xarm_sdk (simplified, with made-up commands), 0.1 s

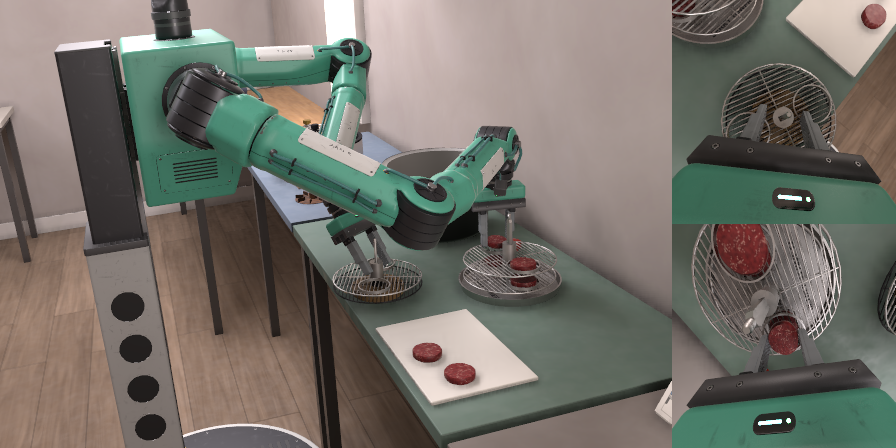R 650 -189 84, 0 0 -100, -98 21 0, 42. L 390 -153 64, 30 -48 -82, -85 -52 0, 51. Base. Camera -40 -1515 677, 23 91 -34, 96 -28 -8
right.set_servo_cartesian([650.4, -189.0, 84.3, 180.0, -0.2, -102.0])
right.set_gripper_position(327)
left.set_servo_cartesian([389.6, -153.3, 63.6, -179.8, -34.4, -58.9])
left.set_gripper_position(390)
base.move(0.0, 0.0, 0.0)

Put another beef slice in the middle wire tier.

right.set_servo_cartesian([650.7, -189.0, 83.5, 180.0, -0.2, -102.0])
right.set_gripper_position(450)
left.set_servo_cartesian([388.9, -153.3, 62.3, -179.8, -34.4, -58.7])
left.set_gripper_position(81)
base.move(-0.2, -0.1, 0.0)
